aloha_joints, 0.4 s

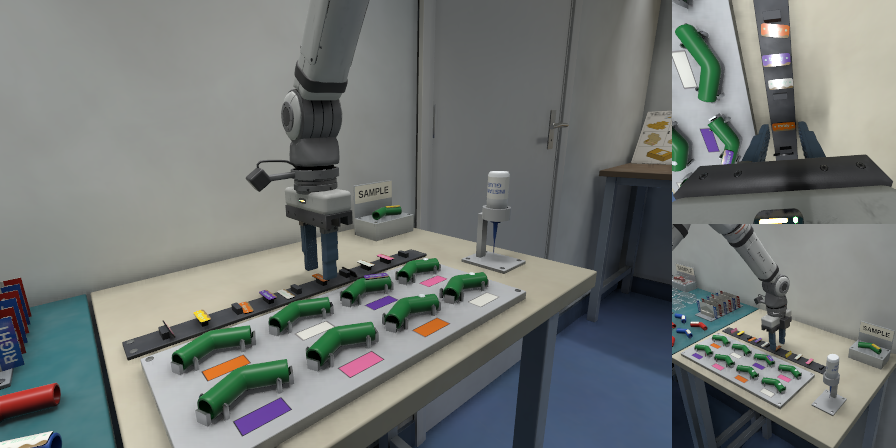R joints -6 45 99 0 36 -97, 614 59 34, 0 0 -100, 97 23 0, 41. Torso joints 510. Camera 113 238 235, 89 -37 -25, -39 -92 -4
[-0.106, 0.789, 1.730, 0.001, 0.623, -1.700, 0.37, 0.510]

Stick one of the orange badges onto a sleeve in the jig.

[-0.106, 0.805, 1.729, 0.001, 0.609, -1.700, 0.30, 0.510]
